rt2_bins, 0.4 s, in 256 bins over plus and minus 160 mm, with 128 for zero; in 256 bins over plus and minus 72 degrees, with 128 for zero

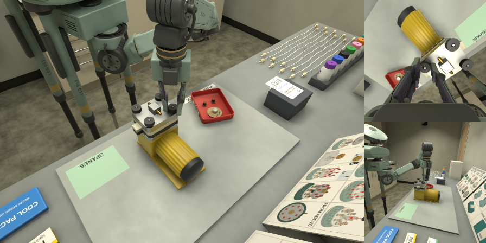R 620 -143 181, 0 0 -100, -83 -55 0, 23. Base. Camera 879 -473 574, -38 56 -74, 81 58 2

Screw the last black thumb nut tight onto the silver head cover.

0 128 128 128 129 129 171 174 128 128 128
